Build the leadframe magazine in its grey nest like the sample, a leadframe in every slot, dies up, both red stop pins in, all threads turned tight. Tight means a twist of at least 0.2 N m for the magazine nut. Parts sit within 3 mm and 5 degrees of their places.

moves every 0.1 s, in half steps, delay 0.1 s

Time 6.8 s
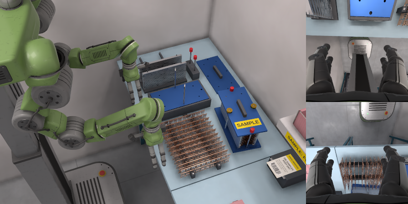C550 R491784429500600500467500594126t518426647i518574647m482574647r482426647e418747425 L467783511500600501533500406126t518574647i518426647m482426647r482574647e392737518

R495498525500506500500t500503500i500498500m500498500r500503500 L511488521t500497500i500503500m500503500r500497500e516500501
R494500541500512500500t500508500i500492500m500492500r500508500 L530478536t500492500i500509500m500509500r500491500e535496502
R495500555500516500500t500512500i500488500m500488500r500512500 L553472554t500488500i500512500m500512500r500488500e556486507
R494500562500518500500t500511500i500489500m500489500r500511500 L567474569500500500500t500489500i500511500m500511500r500489500e570478513
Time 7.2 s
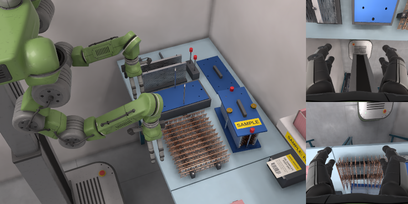C550 R490783435500600500472500596121t518432647i518569647m482569647r482432647e419748426 L471781517500600500533500406121t518569647i518432647m482432647r482568647e395737518

R494500566500520500500t500508500i500489500m500489500r500511500e506496503 L576480580t500492500i500511500m500511500r500489500e578478520
R493500569500520500500t500506500i500489500m500489500r500511500e506492503 L578486585t500494500i500511500m500511500r500489500e579478526
R491500570500520500500t500504500i500489500m500489500r500511500e508492507 L577494586t500495500i500511500m500511500r500489500e579480531
R492500567502518499500t500505500i500489500m500489500r500511500e511494508 L576502585t500495500i500511500m500511500r500489500e578484534
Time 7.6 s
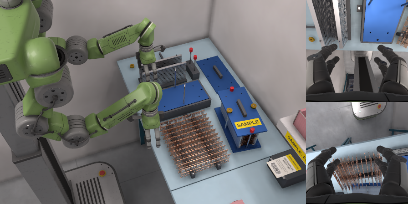C550 R489784449500600499486501599096t518443647i518555647m482555647r482446647e420747426 L487777533499600499533500406096t518558647i518446647m482446647r482554647e411732522

R492500558502516499500t500507500i500489500m500489500r500511500e511492508 L574514581t500493500i500511500m500511500r500489500
R493500547502514499500t500508500i500489500m500489500r500511500e511492508 L571524576t500492500i500511500m500511500r500489500
R496498527t500509500i500489500m500489500r500511500e507498505 L556528559501500497500t500491500i500512500m500512500r500488500e540500520
R497498508500504500500t500509500i500489500m500489500r500512500 L539524540t500491500i500512500m500512500r500488500
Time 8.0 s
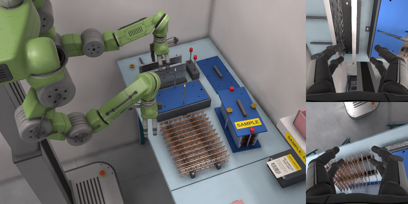C550 R488784460500600499497501600076t518451647i518542647m482542647r482458647e422746428 L502781550499600499533500406075t518549647i518458647m482458647r482542647e427729530

Rt500509500i500488500m500488500r500512500 L518514522t500491500i500512500m500512500r500488500
Rt500508500i500488500m500488500r500512500 Lt500492500i500512500m500512500r500488500
Rt500510500i500487500m500487500r500513500 Lt500490500i500505500m500505500r500495500
Rt500512500i500488500m500488500r500511500 Lt500488500i500506500m500506500r500494500
